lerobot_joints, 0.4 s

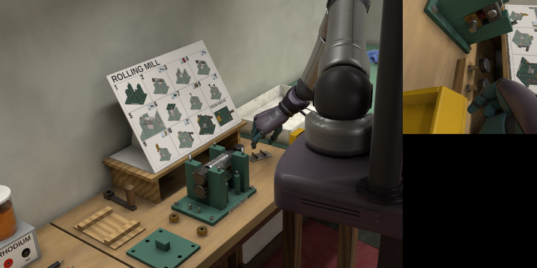R joints 75 71 17 78 -136 -44 10, 421 -418 60, 39 -26 -88, 56 83 0, 29, tips 15 16 124, 15 77 125, 6 43 74, -10 40 66, -21 39 60. Torso joints 859. Camera -195 950 798, 48 -77 -42, -86 -50 -6
{"j1.pos": 75.2, "j2.pos": 71.4, "j3.pos": 17.2, "j4.pos": 77.5, "j5.pos": -136.0, "j6.pos": -44.3, "j7.pos": 9.7, "grip.pos": 31, "thumb_x.pos": 14.9, "thumb_y.pos": 16.0, "thumb_z.pos": 124.3, "index_x.pos": 15.2, "index_y.pos": 77.3, "index_z.pos": 125.3, "middle_x.pos": 6.0, "middle_y.pos": 43.5, "middle_z.pos": 74.2, "ring_x.pos": -9.7, "ring_y.pos": 39.8, "ring_z.pos": 66.0, "little_x.pos": -21.1, "little_y.pos": 38.9, "little_z.pos": 59.8, "t1.pos": 858.7}

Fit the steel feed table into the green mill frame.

{"j1.pos": 75.0, "j2.pos": 71.9, "j3.pos": 17.1, "j4.pos": 77.0, "j5.pos": -135.7, "j6.pos": -44.3, "j7.pos": 9.3, "grip.pos": 30, "thumb_x.pos": 15.0, "thumb_y.pos": 16.0, "thumb_z.pos": 124.2, "index_x.pos": 15.1, "index_y.pos": 76.8, "index_z.pos": 125.3, "middle_x.pos": 5.8, "middle_y.pos": 43.6, "middle_z.pos": 74.0, "ring_x.pos": -9.7, "ring_y.pos": 39.8, "ring_z.pos": 66.0, "little_x.pos": -21.0, "little_y.pos": 38.9, "little_z.pos": 59.5, "t1.pos": 858.7}
